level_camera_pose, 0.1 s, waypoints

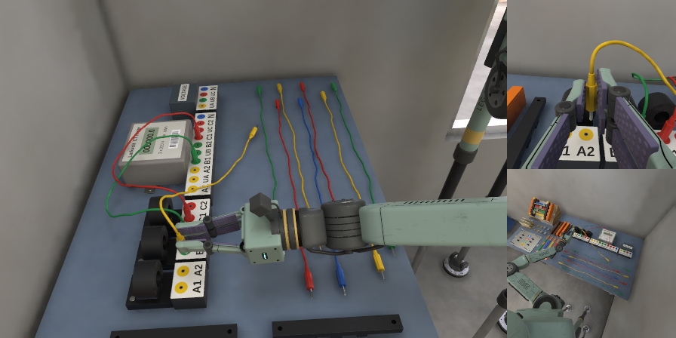R -131 487 369, -100 10 0, -1 -9 100, 12. Base. Camera 617, -4 68 73, 100 6 0
R467622342400510500499491600012 B500500500

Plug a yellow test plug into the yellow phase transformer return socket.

R464627342400507496496499600000
